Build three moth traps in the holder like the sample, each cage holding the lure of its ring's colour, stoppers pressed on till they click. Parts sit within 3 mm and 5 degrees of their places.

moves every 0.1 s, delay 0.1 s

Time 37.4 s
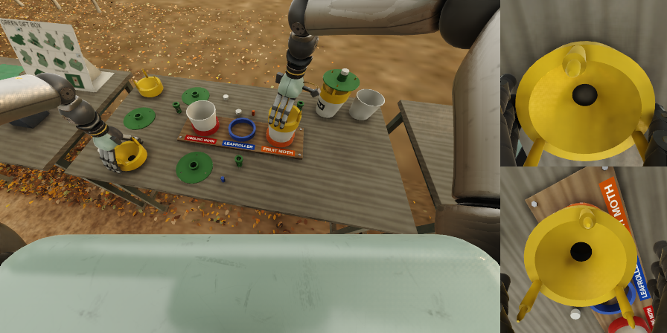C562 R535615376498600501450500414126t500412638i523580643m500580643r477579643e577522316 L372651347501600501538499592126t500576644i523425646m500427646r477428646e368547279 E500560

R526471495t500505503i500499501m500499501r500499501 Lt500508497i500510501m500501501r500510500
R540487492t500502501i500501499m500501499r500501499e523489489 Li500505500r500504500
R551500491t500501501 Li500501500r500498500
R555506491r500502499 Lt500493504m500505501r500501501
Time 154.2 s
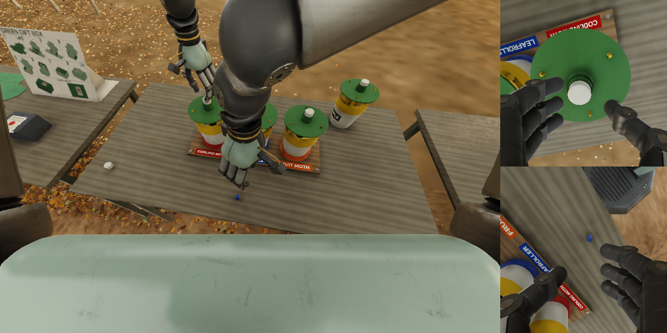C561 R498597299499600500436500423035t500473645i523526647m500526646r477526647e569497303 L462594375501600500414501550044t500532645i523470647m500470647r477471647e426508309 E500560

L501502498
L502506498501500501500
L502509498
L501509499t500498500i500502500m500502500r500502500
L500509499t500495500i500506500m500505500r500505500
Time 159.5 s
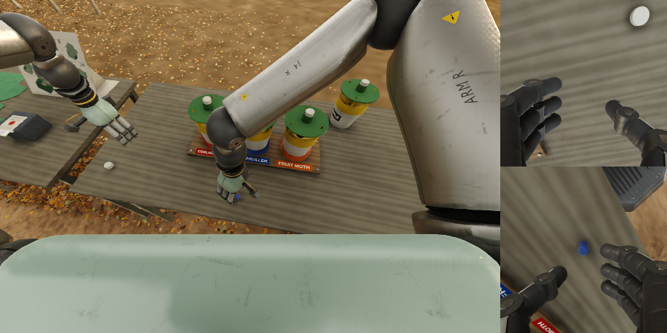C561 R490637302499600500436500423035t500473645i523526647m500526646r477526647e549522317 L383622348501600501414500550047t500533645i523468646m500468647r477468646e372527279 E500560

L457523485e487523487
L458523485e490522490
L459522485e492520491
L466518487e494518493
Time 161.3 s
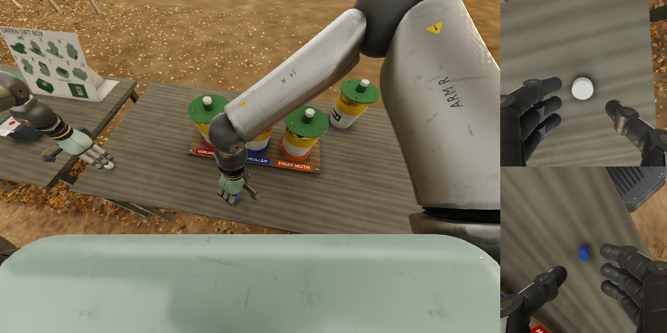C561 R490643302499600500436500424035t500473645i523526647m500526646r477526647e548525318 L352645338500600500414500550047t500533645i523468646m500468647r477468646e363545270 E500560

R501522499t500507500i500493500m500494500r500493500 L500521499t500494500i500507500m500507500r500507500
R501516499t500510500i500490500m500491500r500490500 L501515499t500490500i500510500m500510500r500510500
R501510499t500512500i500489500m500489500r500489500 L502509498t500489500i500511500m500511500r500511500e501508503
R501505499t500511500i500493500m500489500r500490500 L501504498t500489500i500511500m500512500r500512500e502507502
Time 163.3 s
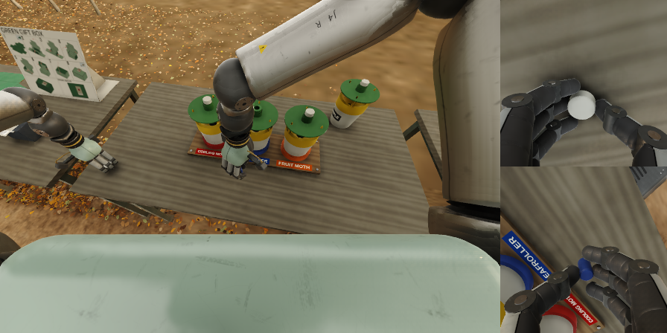C561 R494620317499600500436500423011t500488644i523508645m500516647r477508645e559513314 L352654338500600500414500550024t500520644i523487645m500478648r477488645e364551272 E500560

R512465538e510482489
R513466540e506484490
R513467541e502486491
R513468542
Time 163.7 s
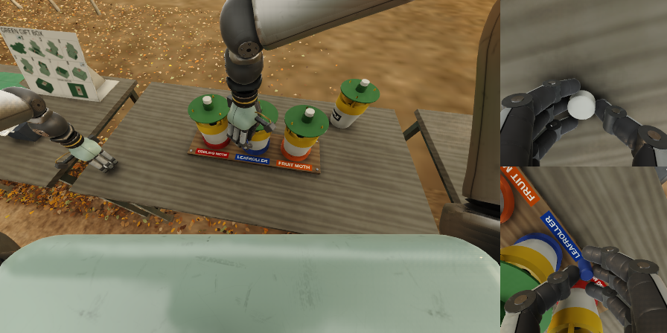C561 R499605335500600500436500423011t500488644i523508645m500516647r477508645e564505309 L352654338500600500414500550024t500519644i523487645m500478648r477488645e364551272 E500560

R513470542
R513473544
R513476544
R512485540
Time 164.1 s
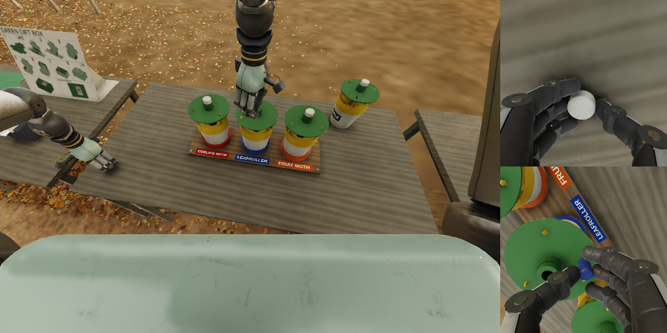C561 R504592354500600500436500423011t500488644i523508645m500516647r477508645e562501306 L351654338500600500414500550024t500519644i523487645m500478648r477488645e364551272 E500560

R510500529
R506509518m500490497
R503511508
R501509500 Lt500493498m500512496
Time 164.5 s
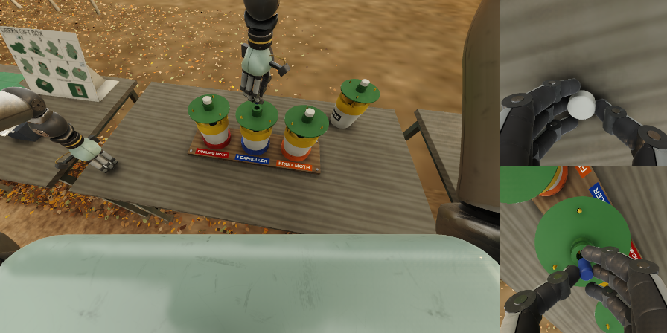C561 R507592366500600500436500423011t500488644i523508645m500516647r477508645e557503308 L352654338500600500414500550024t500519644i523487645m500478648r477488645e364551271 E500560

R501504498
hold
hold
hold
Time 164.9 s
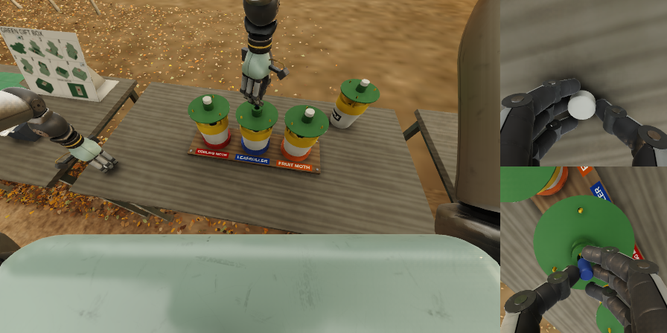C561 R507594366500600500436500423011t500488644i523508645m500516647r477508645e557504309 L352654338500600500414500550024t500520644i523487645m500478648r477488645e364551271 E500560

hold
R502500498
hold
hold
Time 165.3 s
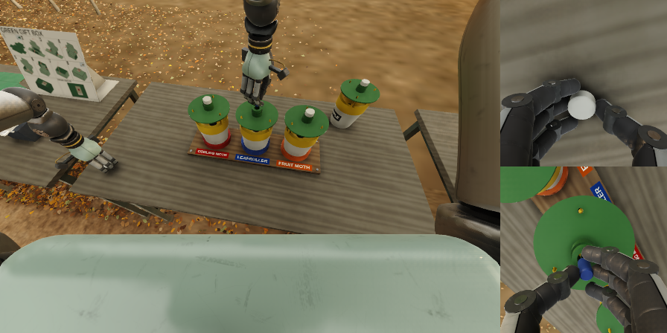C561 R507594366500600500436500423011t500488644i523508645m500516647r477508645e557504309 L352654338500600500414500550024t500520644i523487645m500478648r477488645e364551271 E500560

hold
R502500500497500503500t500505498m500489496
R503501501495500505500
R503502501494500506500
R502502500494500506500
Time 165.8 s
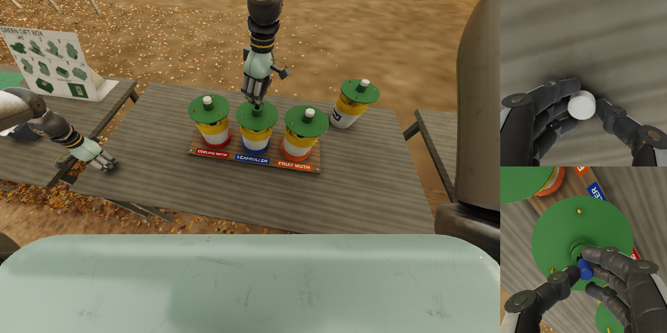C561 R508595366496600496436495423011t500487644i523508645m500516647r477508645e558506310 L352654338500600500414500550024t500520644i523487645m500478648r477488645e364551272 E500560

R502504500
R501507499499500501500 L501499499
R501507498
R501507498
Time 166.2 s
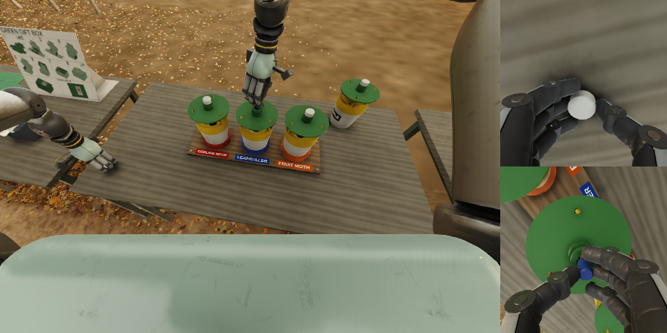C561 R508597367491599491436487424011t500487644i523508645m500516647r477508645e560509311 L351654338500600500414500550024t500520644i523487645m500478648r477488645e364551271 E500560

R501506499
R501504499t500504499m500492497
Rt500501500m500497499
R501500498t500499500m500501500
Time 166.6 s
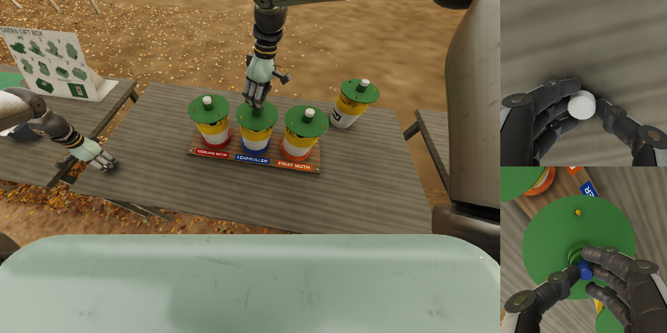C561 R508600367491599491436487424011t500487644i523508645m500516647r477508645e560510312 L352655338500600500414500550024t500520644i523487645m500478647r477488645e364551271 E500560

Ri500501500r500501500
R501499499t500499500i500502500m500501500r500502500
Rt500498500
Rt500496500i500504500m500503500r500504500
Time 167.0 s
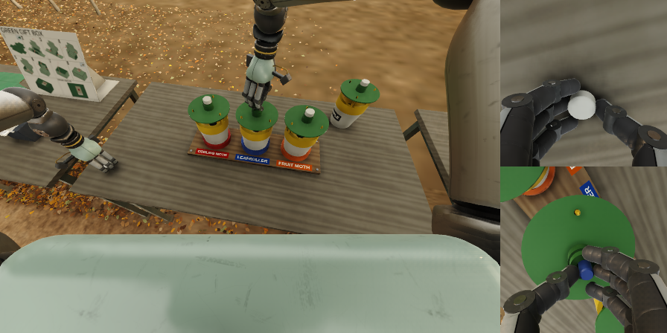C561 R508600367491599491436487424014t500486644i523508645m500518647r477508645e560510312 L352655338500600500414500550024t500520644i523487645m500478647r477488645e364551272 E500560

Rt500491500i500509501m500506500r500509501
R501498499t500490500i500511501r500511501
R501493498502500499500t500493500i500509501m500503499r500509501e495493496
R501487498504500497500t500498500i500504501m500498499r500504501
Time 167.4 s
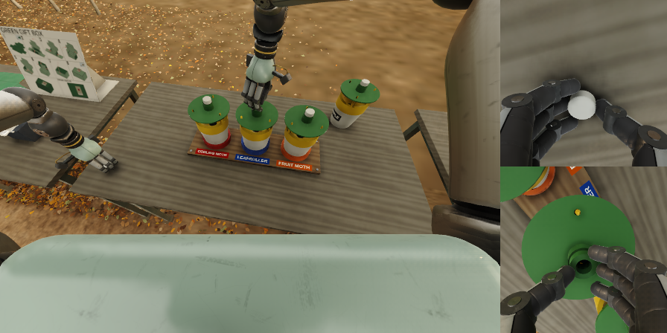C561 R508600367491599491436487424025t500480644i523516645m500523647r477516645e560510312 L352654338500600500414500550024t500520644i523487645m500478647r477488645e364551271 E500560

R500483498504500496500t500497501i500505501m500501500r500505501
R499483499504500496500t500494501i500507501m500505500r500507501
R496487500504500497500t500491500i500510500m500509500r500510500
R494492501504500497500t500489500i500511500m500511500r500511500
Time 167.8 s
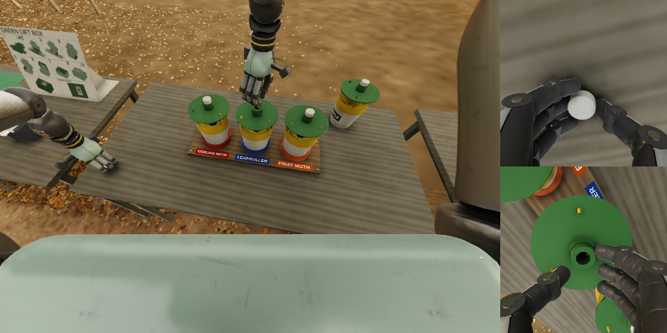C561 R507593367496600496436495423031t500475645i523523647m500524647r477523646e557505309 L352655338500600500414500550024t500520644i523487645m500478647r477488645e364551272 E500560

R497496500503500498500t500491500i500509500r500509500
Ri500506500
Rr500503500
Rt500498500
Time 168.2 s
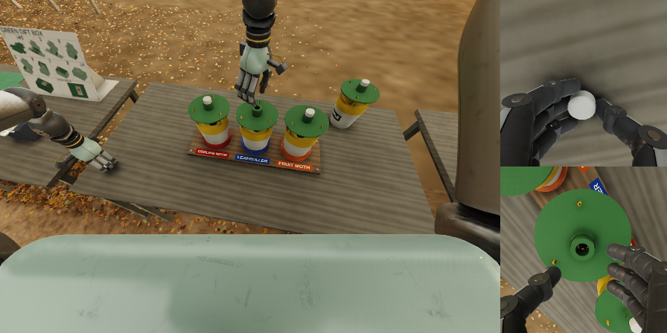C561 R506591367499600500436500423051t500465645i523533647m500534647r477533646e555503308 L352655338500600500414500550024t500520644i523487645m500478647r477488645e364551272 E500560

L501498499
R506500496 L501494499
R513499491 L501488499
R522499486 L503479499
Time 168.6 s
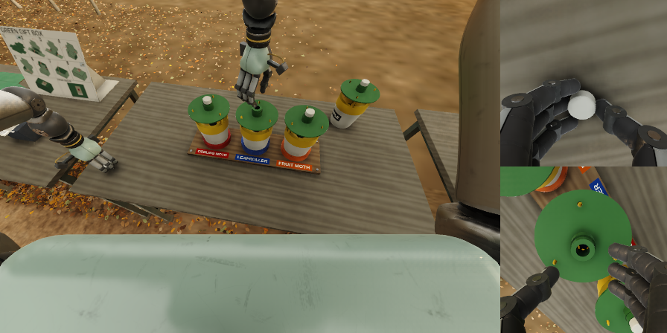C561 R506592367499600500436500423053t500464645i523535647m500534647r477535646e556503308 L352654338500600500414500550024t500520644i523487645m500478647r477488645e364551271 E500560

R529499481 L507469501
R535499477 L514462502
R539499475 L523458503
R540500474 L531458505
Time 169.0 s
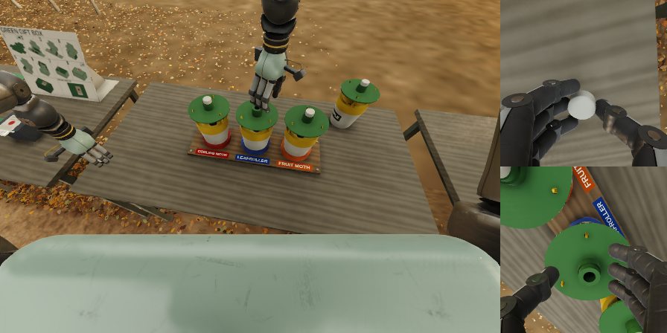C561 R518592360499600501436500423053t500464645i523535647m500534647r477535646e570500305 L355642339500600500414500550024t500520644i523487645m500478647r477488645e363547269 E500560

R541499474e537493484 L538461507499500500500e506482509
R540499474 L543466507e509476513
R540499474 L545470507e511475515
R541500473 L548473507e512478516
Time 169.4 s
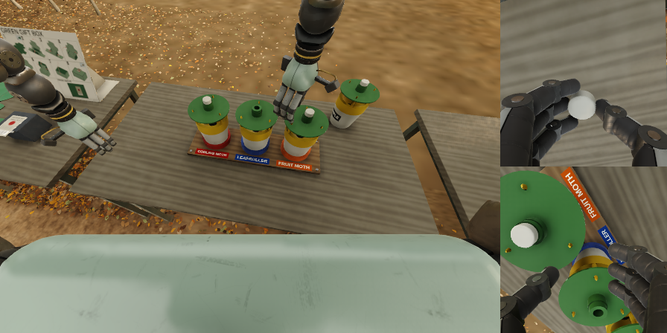C561 R535591349499600501436500423053t500464645i523535647m500534647r477535646e589497297 L370625342500600500414500550024t500520644i523487645m500478647r477488645e364540270 E500560

R540499474e539509484 L549475507e514478518
R540500474e539513483 L549477508e518476520
R540500475 L550479509e520476521
R534499478 L552480509e523475522
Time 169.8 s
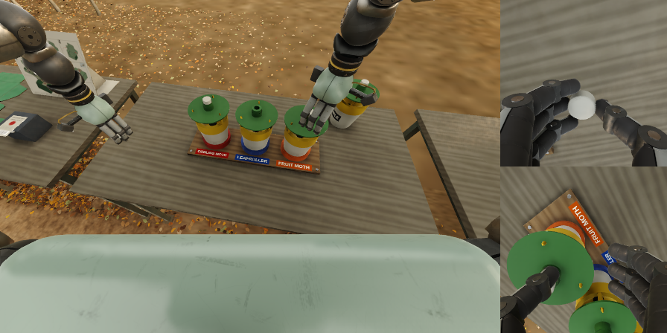C561 R552592338499600501436500423053t500464645i523535647m500534647r477535646e607500288 L390615345500600499414500550024t500520644i523487645m500478647r477488645e370530277 E500560

R527499482 L552481508e526475523
R518500488 L551483508e527481524
R512500492 L551485509499500499500e528485524
L552486509e533480523
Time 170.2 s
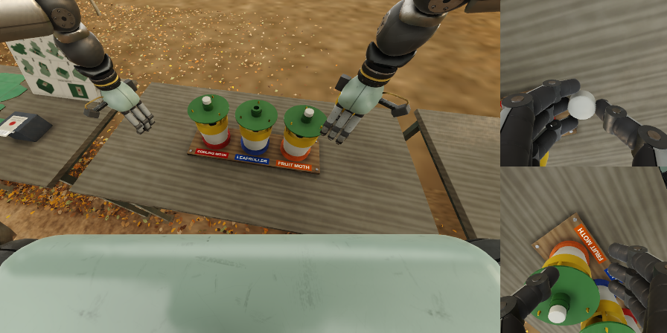C561 R564592331499600501436500423053t500464645i523535647m500534647r477535646e617502280 L413607350500600499413500550024t500520644i523487645m500478647r477488645e379519286 E500560

R501499498 L552486509e534480521
L553485508e534486521
L553487508e535491522
L552488508e537492520
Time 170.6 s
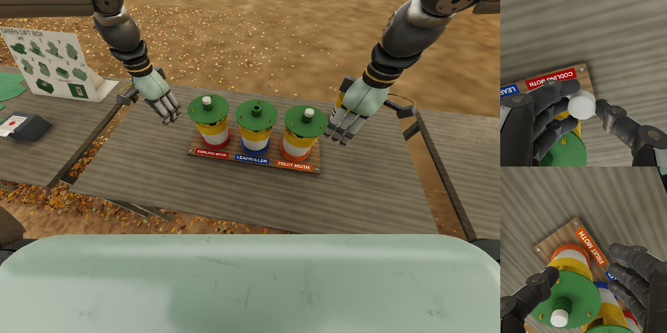C561 R565592330499600501436500423053t500464645i523535647m500534647r477535646e618502278 L436601354500600498414501550024t500520644i523487645m500478647r477488645e394512295 E500560

L553487509e543486517
L553488509e545487515
L553488509e545492515
L553490508
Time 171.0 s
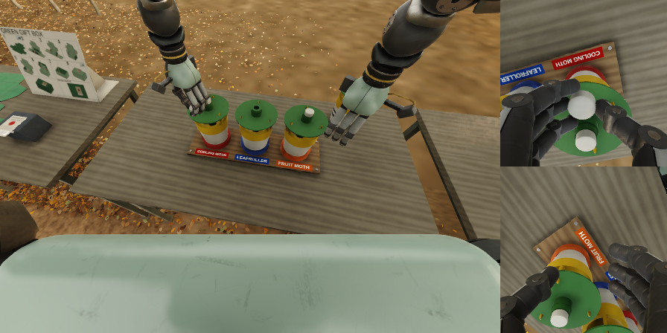C561 R565592330499600501436500423053t500464645i523535647m500534647r477535646e618502278 L459596358500600498414501550024t500520644i523487645m500478647r477488645e411506303 E500560

L553490508
L552491508
L552493508
L552496508500500499500e554504506
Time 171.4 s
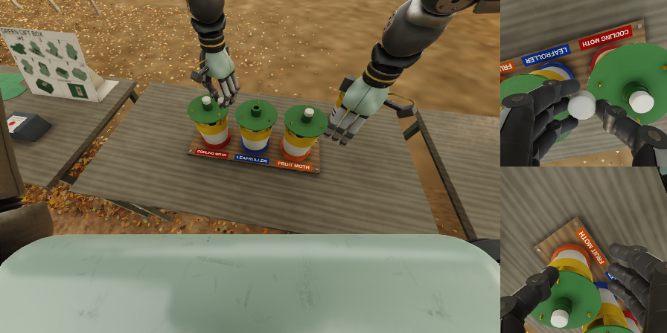C561 R565592330499600501436500423053t500464645i523535647m500534647r477535646e618502278 L482592362500600498414501550024t500520644i523487645m500478647r477488645e431506308 E500560

L550499508e556503501
L540505506t500494498m500513496e546506500
L527510504
L513513502500500499500
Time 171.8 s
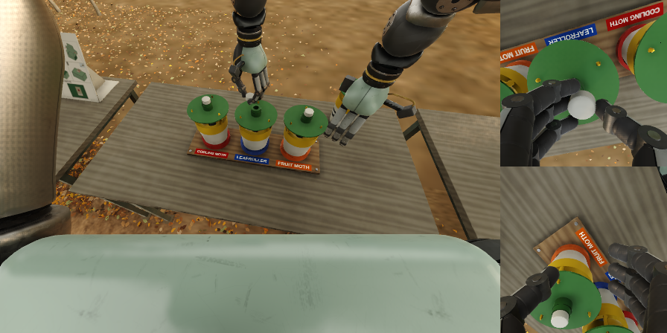C561 R565592330499600501436500423053t500464645i523535647m500534647r477535646e617502278 L503592365500600497414502550024t500520644i523487645m500478647r477488645e453507309 E500560

L503511501
L499506500
L499501499
hold
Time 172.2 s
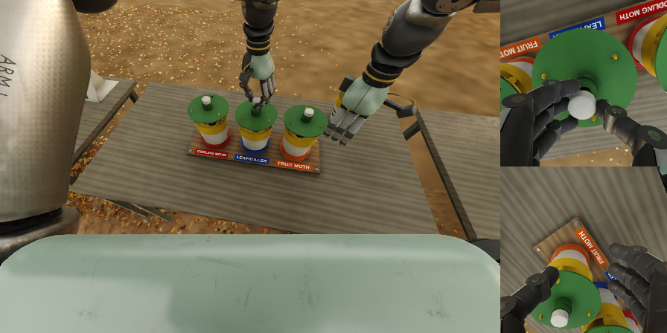C561 R565592330499600501436500423053t500464645i523535647m500534647r477535646e618502278 L507597366501600497414502550024t500520644i523487645m500478647r477488645e457511310 E500560

hold
hold
hold
R498499499 L497499499
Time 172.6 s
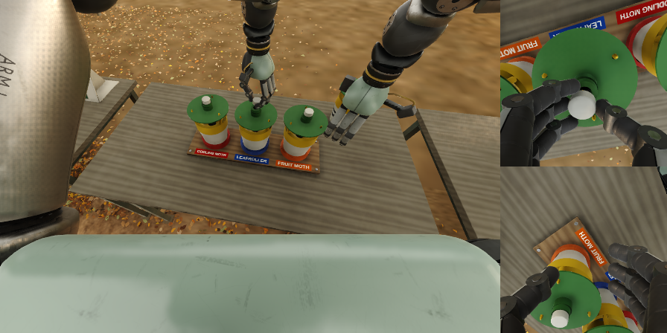C561 R565592330499600501436500423053t500464645i523535647m500534647r477535646e618502278 L507597367501600497414502550024t500520644i523487645m500478647r477488645e456511311 E500560

R497499499 L496499498
L497499498
hold
hold
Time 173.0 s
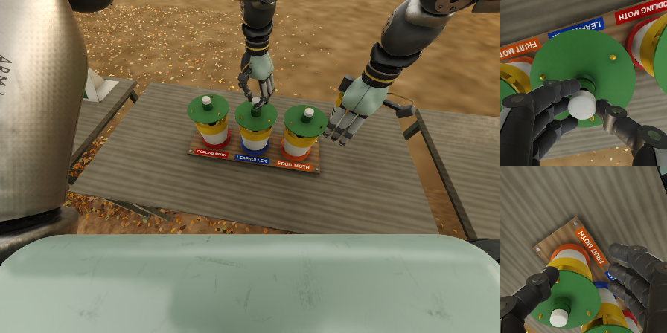C561 R565592330499600501436500423053t500464645i523535647m500534647r477535646e617502278 L506597366501600497414502550024t500520644i523487645m500478647r477488645e456510311 E500560

R499499499
L499501498
L499503498
L499504498499500500500
L499504499
L499504499
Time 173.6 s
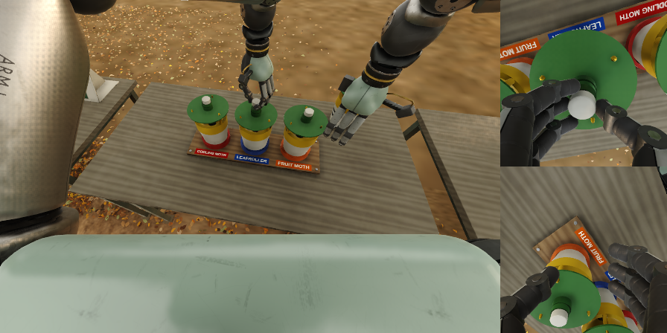C561 R565592330499600501436500423053t500464645i523535647m500534647r477535646e617502278 L506598366501600497414503550024t500520644i523487645m500478647r477488645e456511311 E500560

L499504498
L499504498
L498504499
hold
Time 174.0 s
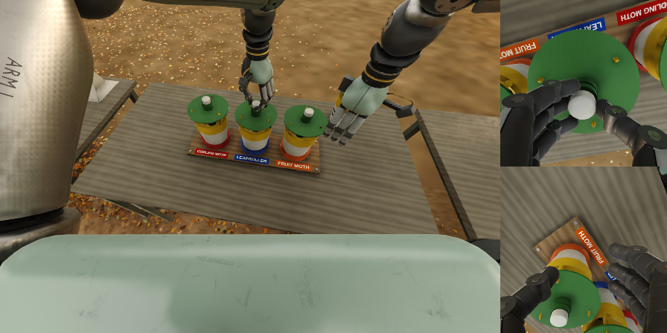C561 R565592330499600501436500423053t500464645i523535647m500534647r477535646e617502278 L507600366501600496414503550024t500520644i523487645m500478647r477488645e456512312 E500560

L499500499
L499500499
L499501499
hold
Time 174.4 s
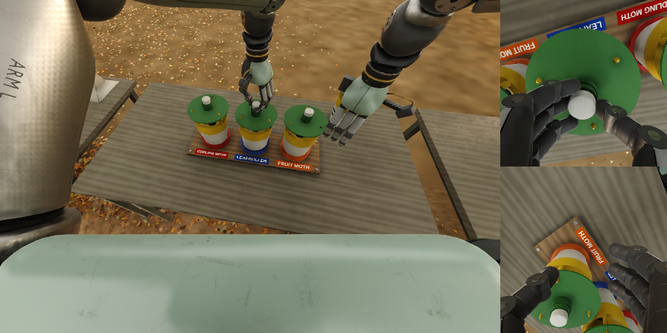C561 R565592330499600501436500423053t500464645i523535647m500534647r477535646e617502278 L506601366501600496414503550024t500520644i523487645m500478647r477488645e456513312 E500560

hold
Lt500495499m500511497
L499499498t500498500m500505499
Lt500501500m500499500
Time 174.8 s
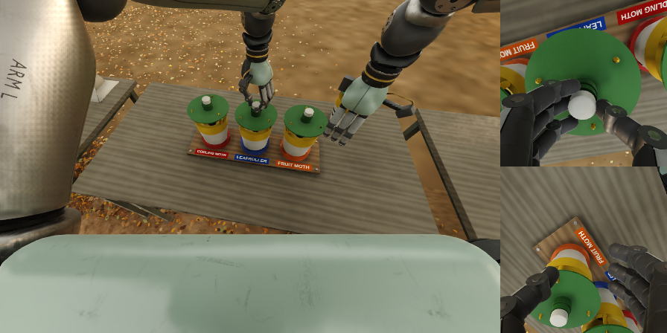C561 R565592330499600501436500423053t500464645i523535647m500534647r477535646e617502278 L506601367501600496414503550024t500520644i523487645m500478647r477488645e456513312 E500560

Li500499500r500499500
Li500498500m500499500r500498500
L499498499t500501500m500499500
L499493498501500500500t500502500i500497500m500498500r500497500
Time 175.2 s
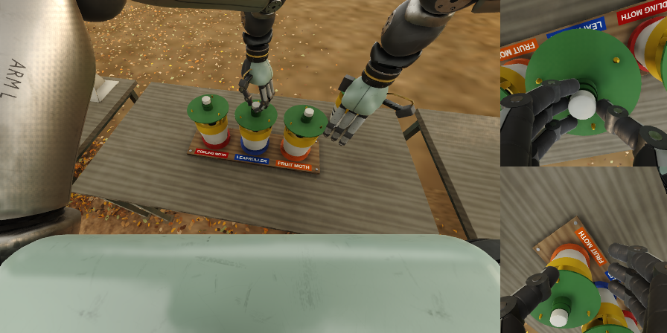C561 R565592330499600501436500423053t500464645i523535647m500534647r477535646e617502278 L507601366501600496414503550028t500522645i523486645m500477648r477487645e456513312 E500560

L499488498503500500500t500507500i500492501m500494500r500492501
L499487498503500500500t500507500i500489501m500495499r500489501
L499489497502500500500t500498500i500499501m500505499r500500501
L499493498i500503501r500503501
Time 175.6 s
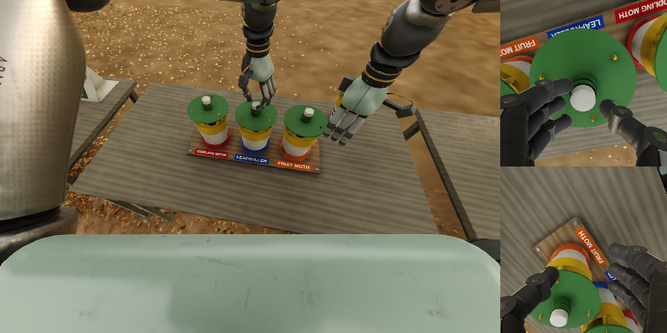C561 R565592330499600501436500423053t500464645i523535647m500534647r477535646e617502279 L507597366501600499414501550037t500527645i523478646m500472647r477479646e455510311 E500560

L499497499501500500500t500495500i500503501m500506500r500504501
Lt500495500i500504500m500506500r500505500
Lt500495500i500505500m500505500r500506500
Lt500495500i500505500m500506500
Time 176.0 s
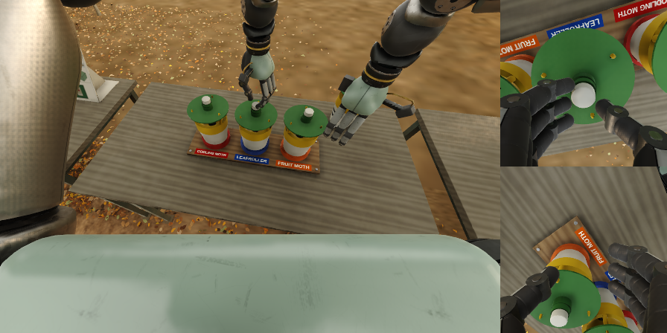C561 R565592330499600501436500423053t500464645i523535647m500534647r477535646e617502278 L507595366501600501414500550024t500521645i523482647m500480647r477484647e454509310 E500560

Lt500495500i500505500m500506500r500505500
Lt500495500i500505500m500506500r500506500
Lt500495500i500505500m500506500r500506500
Lt500495500i500505500m500506500r500506500
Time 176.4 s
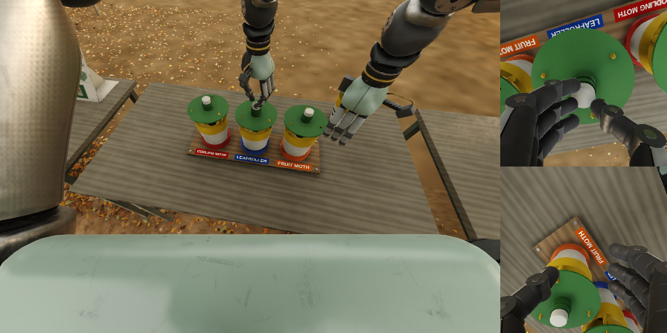C561 R565592330499600501436500423053t500464645i523535647m500534647r477535646e617502278 L507595366501600501414500550011t500516645i523488647m500487647r477490647e454509310 E500560

Lt500495500i500505500m500506500r500505500
Lt500495500i500505500m500506500
Lt500495500i500504500
L499502499t500495500
